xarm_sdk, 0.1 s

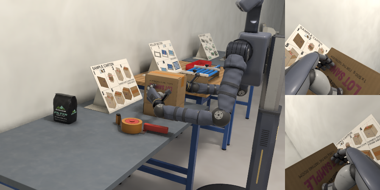R 479 -24 957, 0 100 0, 91 0 41, 66, tips 15 6 124, 21 88 126, 4 88 125, -12 88 122, -27 86 110. L 481 176 956, 0 -100 0, -91 0 -41, 63, tips 15 -8 125, 21 -85 126, 4 -86 125, -12 -87 122, -28 -88 109. Base. Camera -192 1945 1446, 39 -88 -27, -91 -42 7
right.set_servo_cartesian([479.4, -23.8, 956.7, 89.9, -66.1, -179.8])
right.set_gripper_position(588)
right.move_thumb(15.1, 6.4, 124.5)
right.move_index(21.0, 87.8, 125.5)
right.move_middle(4.1, 87.9, 125.5)
right.move_ring(-12.2, 88.5, 121.7)
right.move_little(-27.1, 86.4, 110.0)
left.set_servo_cartesian([481.4, 176.4, 955.7, -89.9, -66.1, 179.7])
left.set_gripper_position(555)
left.move_thumb(14.8, -7.7, 124.8)
left.move_index(21.1, -85.1, 125.7)
left.move_middle(3.9, -85.6, 125.1)
left.move_ring(-12.2, -86.7, 121.8)
left.move_little(-27.7, -88.3, 109.1)
base.move(0.0, 0.0, 0.0)

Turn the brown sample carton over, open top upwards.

right.set_servo_cartesian([479.9, -13.0, 956.5, 90.1, -66.2, -180.0])
right.set_gripper_position(591)
right.move_thumb(15.3, 6.2, 124.6)
right.move_index(20.9, 88.0, 125.6)
right.move_middle(4.2, 88.1, 125.5)
right.move_ring(-12.3, 89.1, 121.7)
right.move_little(-28.0, 89.9, 108.5)
left.set_servo_cartesian([481.5, 167.2, 956.3, -90.0, -66.1, 179.9])
left.set_gripper_position(556)
left.move_thumb(14.8, -7.4, 124.8)
left.move_index(21.1, -85.3, 125.7)
left.move_middle(4.4, -85.7, 125.2)
left.move_ring(-12.2, -87.0, 121.7)
left.move_little(-27.7, -88.1, 109.3)
base.move(-0.1, 0.0, 0.0)
